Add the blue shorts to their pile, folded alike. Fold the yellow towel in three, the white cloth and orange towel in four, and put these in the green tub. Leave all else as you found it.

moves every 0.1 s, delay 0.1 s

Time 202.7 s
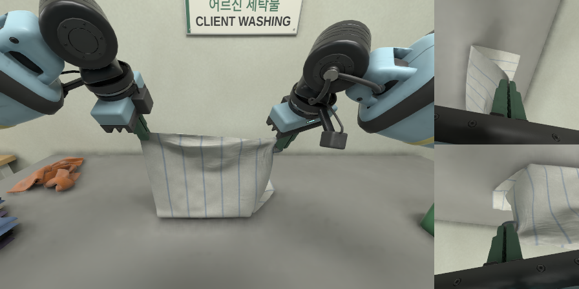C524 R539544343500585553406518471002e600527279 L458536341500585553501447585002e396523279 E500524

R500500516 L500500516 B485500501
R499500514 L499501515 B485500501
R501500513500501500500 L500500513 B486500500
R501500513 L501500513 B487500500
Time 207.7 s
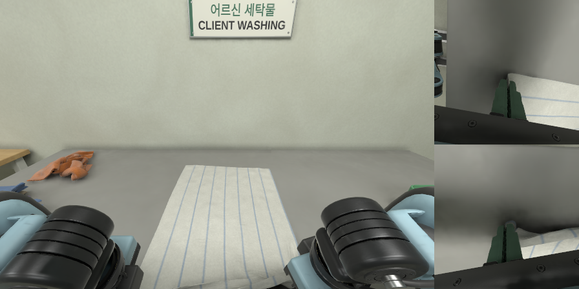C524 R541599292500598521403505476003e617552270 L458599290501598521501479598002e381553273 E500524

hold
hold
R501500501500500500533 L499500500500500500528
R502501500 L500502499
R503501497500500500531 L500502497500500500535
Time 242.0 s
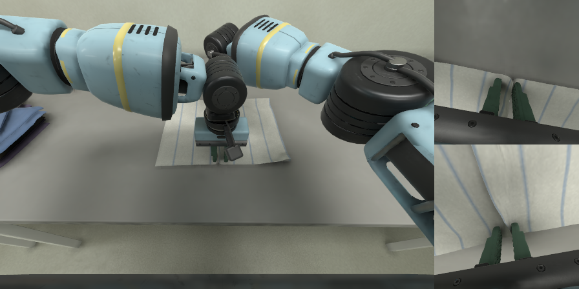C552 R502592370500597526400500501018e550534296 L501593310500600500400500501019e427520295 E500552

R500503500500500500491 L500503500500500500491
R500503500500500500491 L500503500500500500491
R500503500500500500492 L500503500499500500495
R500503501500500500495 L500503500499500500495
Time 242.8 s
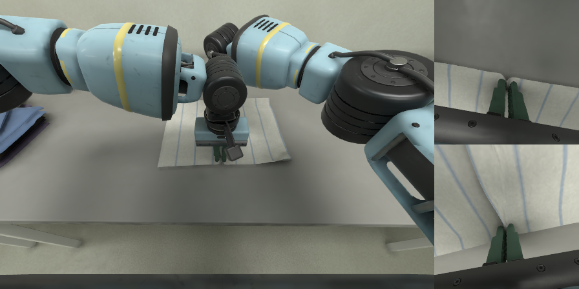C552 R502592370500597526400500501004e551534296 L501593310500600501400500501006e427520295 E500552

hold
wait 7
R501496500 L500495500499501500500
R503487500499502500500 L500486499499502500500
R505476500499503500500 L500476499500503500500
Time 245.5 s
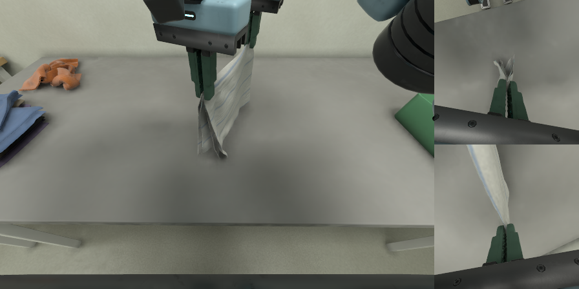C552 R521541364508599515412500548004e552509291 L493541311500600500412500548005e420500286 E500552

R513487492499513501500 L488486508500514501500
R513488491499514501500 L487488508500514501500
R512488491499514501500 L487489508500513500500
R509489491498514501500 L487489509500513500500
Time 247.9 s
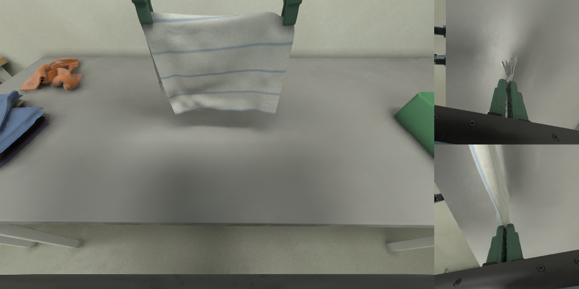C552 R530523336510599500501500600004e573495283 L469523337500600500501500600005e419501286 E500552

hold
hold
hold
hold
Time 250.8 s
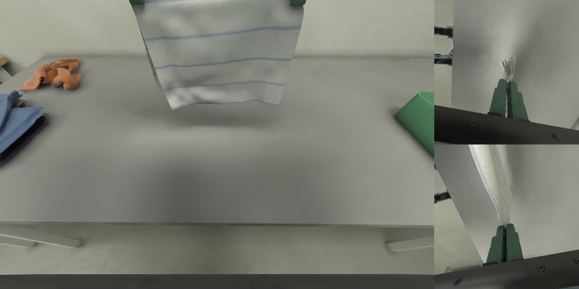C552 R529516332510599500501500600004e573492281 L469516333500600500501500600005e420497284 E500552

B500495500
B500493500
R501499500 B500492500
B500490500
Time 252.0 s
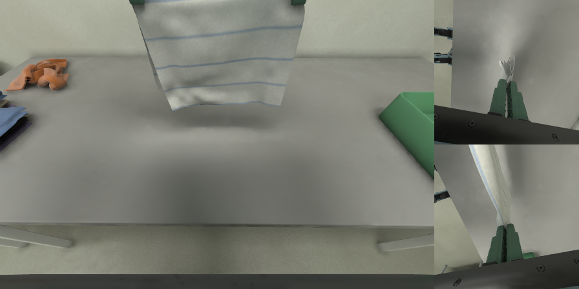C552 R530516332510599500501500600004e574492281 L469516333500600500501500600005e421497284 E500552

B500476500
B500474500
B501472500
B501471500
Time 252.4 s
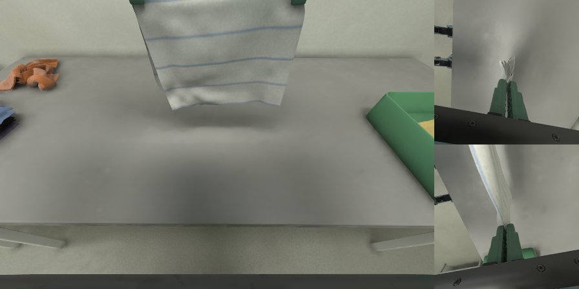C552 R530516332510599500501500600004e574492281 L469516333500600500501500600005e422497284 E500552

B501470500
B500469500
B500468499
B500466499
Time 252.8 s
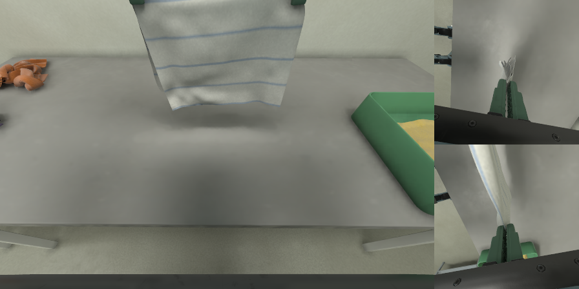C552 R530516332510599500501500600004e574492281 L469516333500600500501500600005e422497284 E500552

B501465500
B501464500
B501464500
B500463500
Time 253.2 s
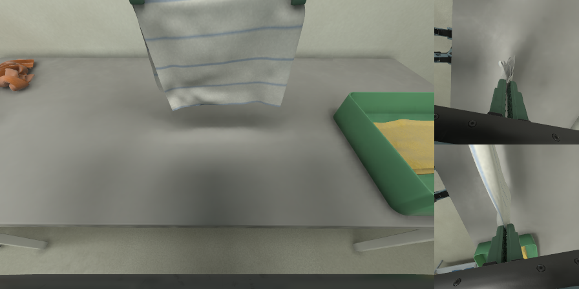C552 R530516332510599500501500600004e574492281 L469516333500600500501500600005e422497284 E500552

B500462500
B500461499
B501461499
B501460500
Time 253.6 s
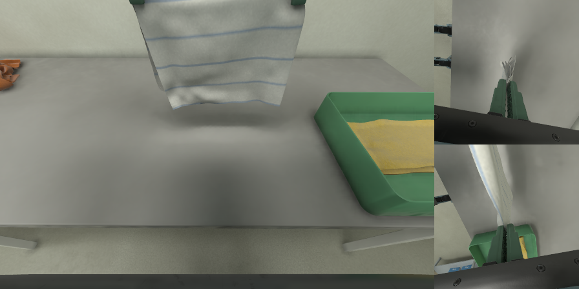C552 R530516332510599500501500600004e573492281 L469516333500600500501500600005e420497284 E500552

B501460500
B500459499
B500459499
B501458500
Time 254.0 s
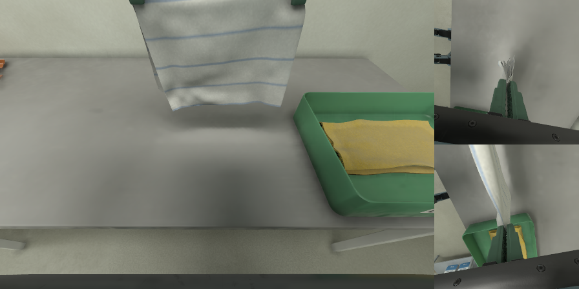C552 R530516332510599500501500600004e575492281 L469516333500600500501500600005e422497284 E500552

B501458500
B501458500
B500459500
B500459500
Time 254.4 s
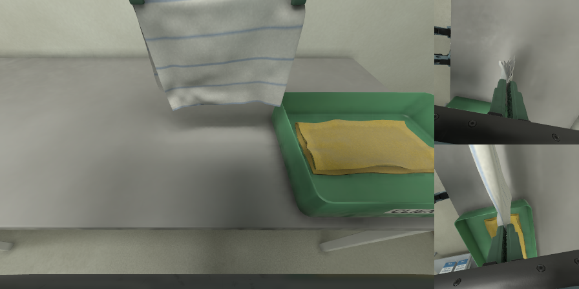C552 R530516332510599500501500600004e575492281 L469516333500600500501500600005e422497284 E500552

B501459499
B501459499
B501459499
B500459500
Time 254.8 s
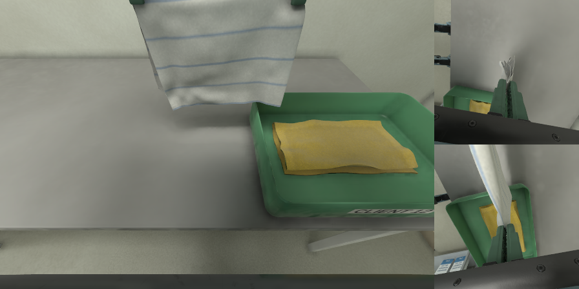C552 R530516332510599500501500600004e575492281 L469516333500600500501500600005e422497284 E500552

B500460500
B500461500
B501462500
B501462500
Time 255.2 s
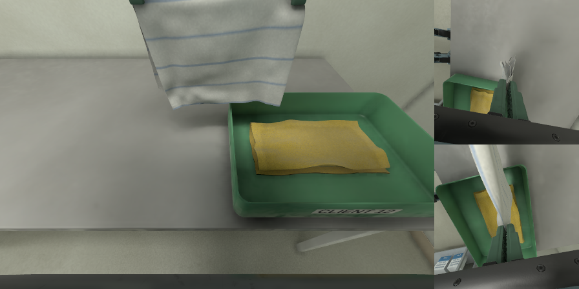C552 R530516332510600500501500600004e574492281 L469516333500600500501500600005e422497284 E500552

B501463499
B500464499
B500465500
B501466500
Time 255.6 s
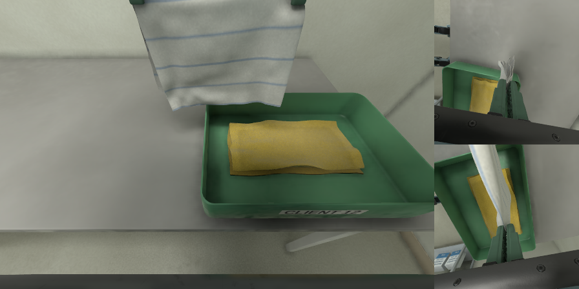C552 R530516332510600500501500600004e574492281 L469516333500600500501500600005e422497284 E500552

B501466500
B501467500
B500469500
B500470499
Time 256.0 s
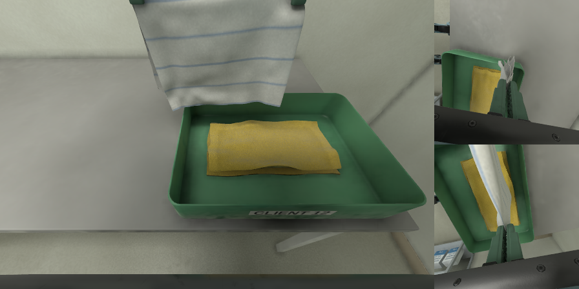C552 R530516332510600500501500600004e574492281 L469516333500600500501500600005e421497284 E500552

B500472499
B501473500
B501474500
B500475500
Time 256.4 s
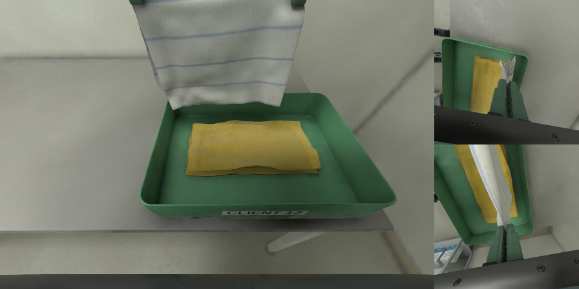C552 R530516332510599500501500600004e574492281 L469516333500600500501500600005e421497284 E500552

B500477500
B500479500
B500481500
B500482500
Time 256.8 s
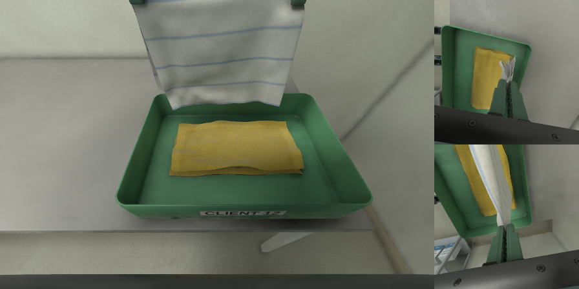C552 R530516332510600500501500600004e572492281 L469516333500600500501500600005e420497284 E500552

B501484500
B501485499
B500487499
B500489500
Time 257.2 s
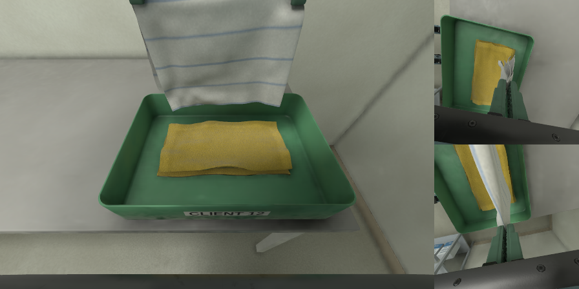C552 R530516332510599500501500600004e573492281 L469516333500600500501500600005e420497284 E500552

B500491500
B500492500
B500494500
B500496500
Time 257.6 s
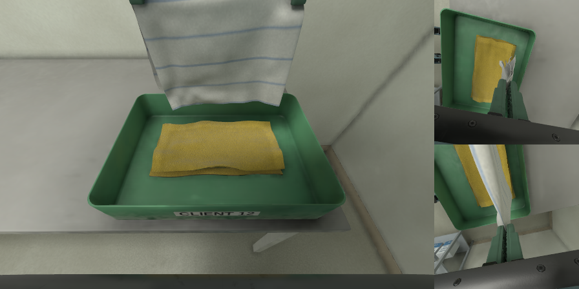C552 R530516332510599500501500600004e573492281 L469516333500600500501500600005e420497284 E500552

B500498500
hold
hold
hold
hold
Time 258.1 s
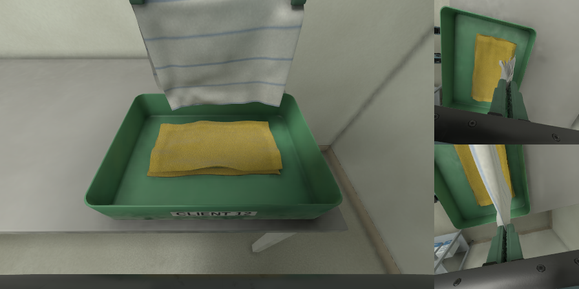C552 R530516332510599500501500600004e572492281 L469516333500600500501500600005e420497284 E500552

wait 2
R500501494498500500500 L500501494499500500500
R499502488497500500500e506497497 L499502487497500500500
R499503482495500501500e510496495 L498503481495500500500e489494493
R498504477494500501500e511497496 L498504477494500500500e488494493
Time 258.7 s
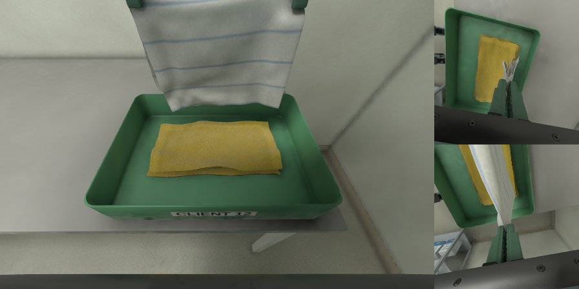C552 R529517328509599496500504600004e575491280 L468517328500600496500504600005e417496283 E500552

R498506475493500501500e512500497 L498505475493500500500e487498494
R498506476493500501500e512501498 L498506475493500500500e488500496
R499507477493501501500e512502498 L498507476493500500500e488502497
R499508477493501501500 L499507476493500500500e489503498
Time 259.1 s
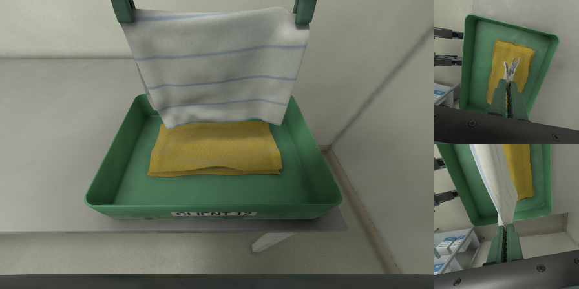C552 R528520316508599485501515599004e580491279 L467520316500599485500515599005e411495281 E500552

R499508477493500501500 L499508477493500500500e490504499
R500508477493500502500 L499509477493500500500e490504499
R500509478494500502500 L499509478493500500500
R500510479494500501500 L499509478494500500500
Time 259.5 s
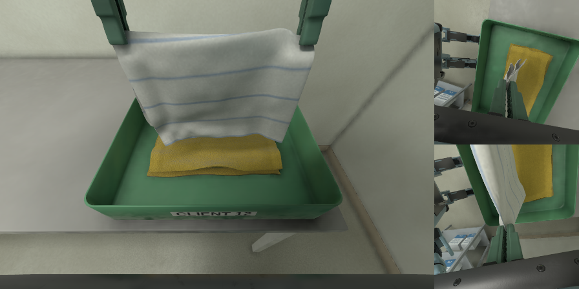C552 R528523308506597477500523597004e585493278 L467523308500597477500523597005e406497280 E500552

R500511478495500500500 L500510478495500500500
R500511478495500500500 L500511479495500500500
R500512479496500500500 L500512479496500500500
R500513480496500500500 L500513479496500500500
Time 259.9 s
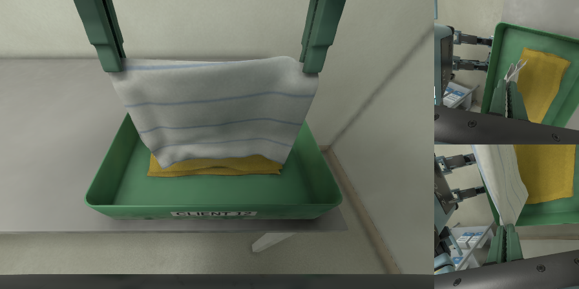C552 R528528299505595470500530596004e590495278 L467528298500596471500529596005e402500279 E500552

R500514480496500500500 L500514480496500500500e490504497
R501515480496500500500 L500516480496500500500
R501516480497500500500e510503497 L500516480496500500500
R500516481497500500500e508503498 L500516482497500500500
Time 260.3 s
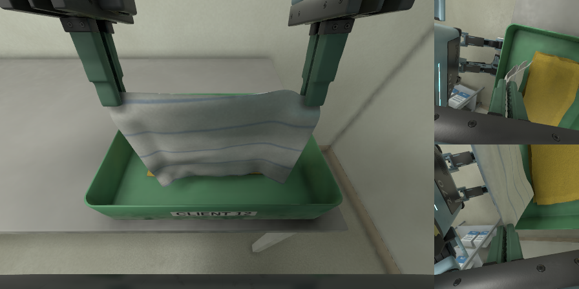C552 R528535290505594466500534594004e594497277 L467535290500594465500535594005e398502279 E500552

R500513486497500500500e507504499 L500513486497500500500
R500509490 L500509490
R500505495 L500505495
R500501499499500500500
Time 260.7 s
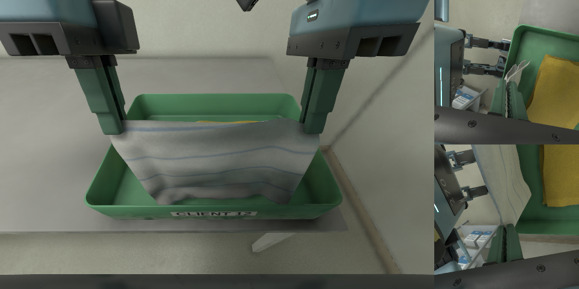C552 R528539285505593463500537593004e596498277 L467539285500593463500537593005e396504278 E500552

hold
R500500500
hold
hold
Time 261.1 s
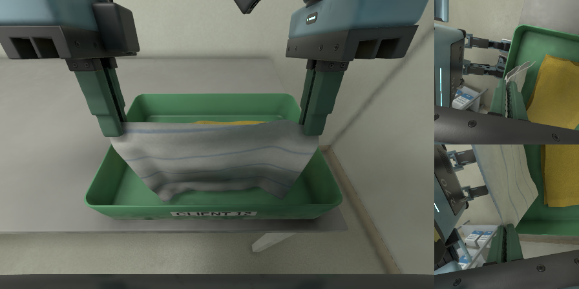C552 R528539285505593462500538593004e596499277 L467539285500593463500537593005e396504278 E500552

hold
hold
R501504504501500500500 L500505503
R501509508502500500500 L500510507501500500500
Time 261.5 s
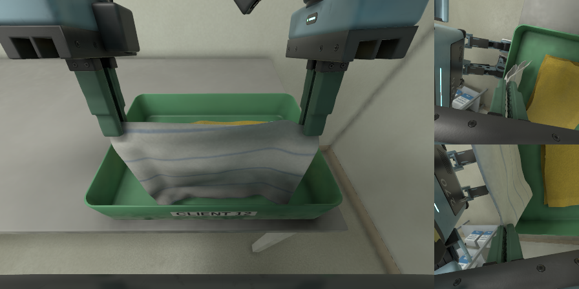C552 R528540286505593463500537593004e596499278 L467540286500593463500537593005e396504279 E500552

R500514512503500500500 L500513513502500500500
R499515516503500500500 L500514517504500500500
R500514519503500500500 L500514519504500500500
R500512522504500500500 L499512521504500500500e503503503
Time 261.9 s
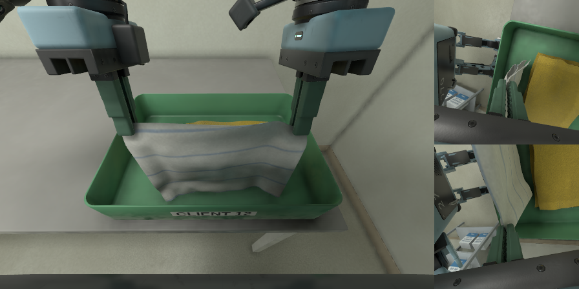C552 R528546293505594468499532595004e595502280 L467546293500595468500532595005e396508281 E500552

R500511523504500500500 L499510522503500500500e504502503
R500510522503500500500 L500510522504500500500
R500511521504500500500e495502504 L500512522504500500500
R500513520504500500500 L500514520503500500500
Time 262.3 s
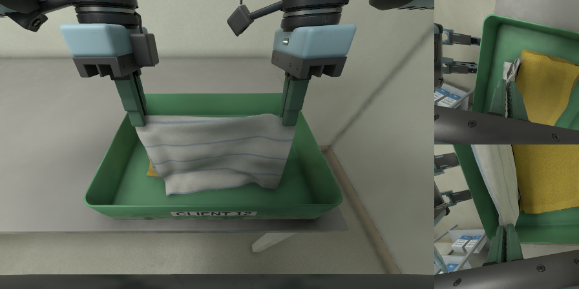C552 R528551303505596473499527596004e593504282 L467551303500596473500527596005e398509282 E500552

R500516518503500500500 L500515518503500500500
R500517517503501500500 L500516517503500500500
R500518517504500500500 L500518517504500500500
R500518517504500500500 L500519517504500500500
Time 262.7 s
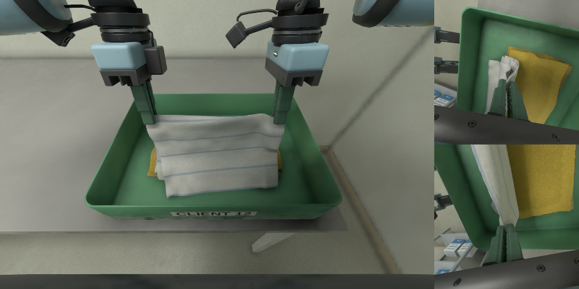C552 R528559310505597477499523597004e592507284 L467559310500597478500522597005e399513284 E500552

R500518516503500500500 L499519516503500500500
R499519516503500500500 L499519516503500500500
R500519516503500500500 L500519516503500500500e503505503
R500519516503500500500 L500518516503500500500
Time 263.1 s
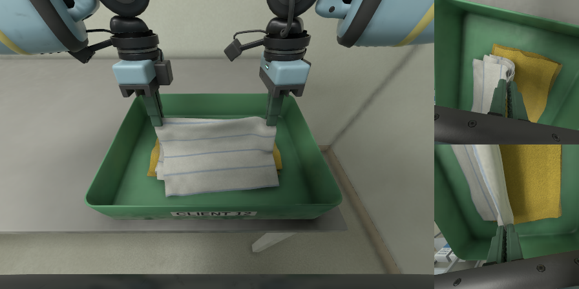C552 R528566316505598481499519598004e591511286 L467566316500598481500519598005e400516286 E500552

R500518516503500500500e495505504 L500517516504500500500
R500518516503500500500 L500517517504500500500
R500517517504500500500 L500518517503500500500
R500518517504500500500 L500518517503500500500
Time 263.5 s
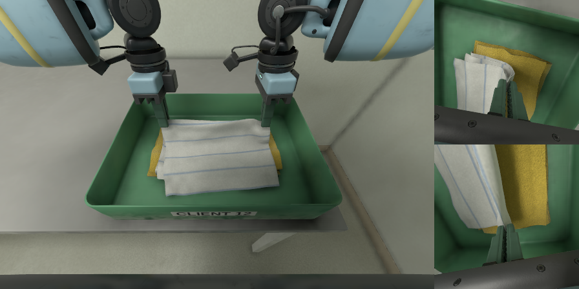C552 R528574323506599485499515599004e589515288 L467573323500599486500514599005e402520288 E500552

R500517517503501500500 L500518517503500500500
R500518517503501500500 L499517517504500500500
R499517517504500500500 L499518517504500500500
R500517516 L500517516503500500500
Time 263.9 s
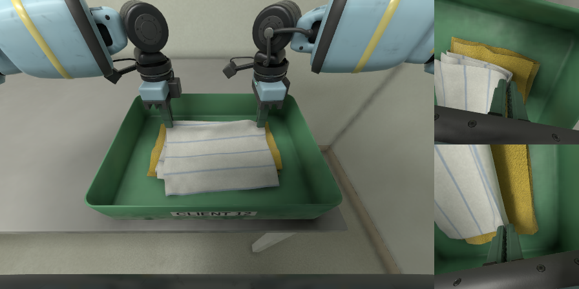C552 R528582331506599491500509600004e586519290 L467582331500600491500509600005e404524290 E500552

R500514513503500500500 L500514513502499500500
R500510509 L500509509502500500500
R500504504 L500504504
L500502502501500500500
